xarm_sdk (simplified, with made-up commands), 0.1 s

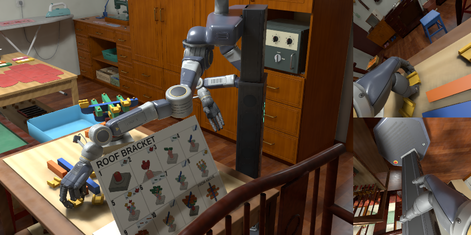R 85 -81 763, -42 90 -13, -31 -27 -91, 96, tips 15 -12 123, 21 106 124, 4 106 125, -13 107 122, -28 104 102. L 351 806 829, 1 2 -100, -43 -90 -2, 31, tips 15 -22 124, 24 -68 125, 7 -69 125, -10 -40 63, -20 -39 56. Base. Camera -324 1762 1606, 28 -87 -40, -95 -30 -3
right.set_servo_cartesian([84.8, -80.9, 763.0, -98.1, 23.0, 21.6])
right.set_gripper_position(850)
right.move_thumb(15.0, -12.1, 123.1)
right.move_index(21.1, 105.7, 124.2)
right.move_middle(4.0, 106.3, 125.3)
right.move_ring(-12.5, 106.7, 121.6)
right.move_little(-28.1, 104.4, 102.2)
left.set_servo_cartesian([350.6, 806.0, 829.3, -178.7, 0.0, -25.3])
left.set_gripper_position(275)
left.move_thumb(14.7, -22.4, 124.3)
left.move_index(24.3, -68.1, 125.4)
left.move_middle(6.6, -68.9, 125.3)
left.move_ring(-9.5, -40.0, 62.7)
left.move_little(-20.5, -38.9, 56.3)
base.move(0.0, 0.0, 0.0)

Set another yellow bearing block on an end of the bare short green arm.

right.set_servo_cartesian([84.7, -81.0, 763.1, -98.1, 23.0, 21.6])
right.move_thumb(14.9, -12.0, 123.1)
left.set_servo_cartesian([352.1, 795.9, 842.1, -178.8, 0.0, -25.8])
left.set_gripper_position(146)
left.move_thumb(16.6, -38.9, 120.6)
left.move_index(22.3, -58.1, 123.4)
left.move_middle(5.6, -62.0, 122.6)
left.move_ring(-9.5, -40.0, 59.7)
left.move_little(-20.0, -39.3, 54.7)
base.move(0.0, 0.1, 0.0)
